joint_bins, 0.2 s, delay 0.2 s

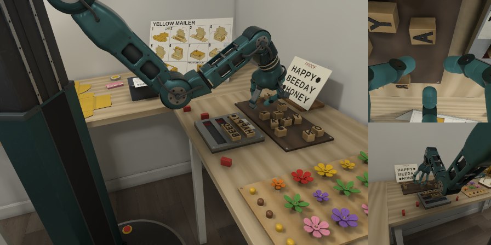R joints -23 30 92 4 -88 -147, 511 255 914, -19 36 -91, -98 0 20, 38, tips 0 -28 152, 24 14 153, -24 14 152. Torso joints 678. Base. Camera 434 -594 1317, -19 85 -49, 98 17 -9

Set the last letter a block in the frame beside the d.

134 131 122 132 130 121 67 128 128 128 128 128 128 128 128 128 128 128 128 128
